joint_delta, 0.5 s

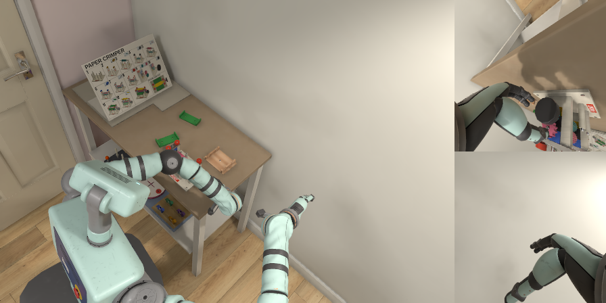R joints 107 81 -84 105 -139 51 -131, 648 -241 312, 47 7 -88, 87 13 48, 81, tips 13 -10 103, 18 89 104, 3 90 105. L joints 104 12 -117 59 120 -129 63, 560 155 71, -21 98 -3, -73 -13 67, 52, tips 13 -7 105, 20 -72 105, 5 -72 105. Torso joints 194. Base. Camera 9 -529 1363, 43 46 -78, 80 -60 9

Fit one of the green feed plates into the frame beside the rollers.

Ri500500500 L528636614474422625364499t500500500i500500500 B500500500
